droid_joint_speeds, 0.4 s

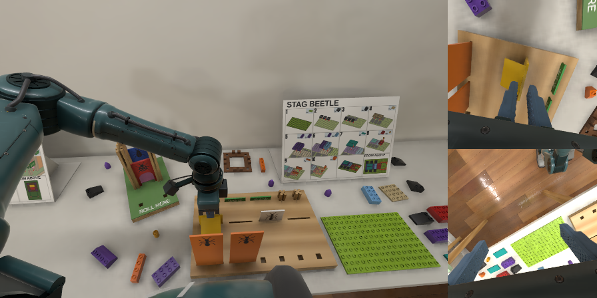R joints 38 111 -32 133 -73 84 -150, 271 -388 281, 1 1 -100, 0 100 1, 110. L joints 92 38 -114 116 80 -69 9, 381 137 103, 2 1 -100, 94 33 2, 16. Torso joints 407. Base. Camera 110 23 582, 72 20 -66, 27 -96 0

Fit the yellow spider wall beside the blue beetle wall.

[0.00, 0.00, 0.00, 0.00, 0.00, 0.00, 0.00, 0.00, -0.02, -0.01, -0.02, -0.02, -0.02, 0.03, 0.00, 0.86, 0.000, 0.000, 0.000, 0.000]
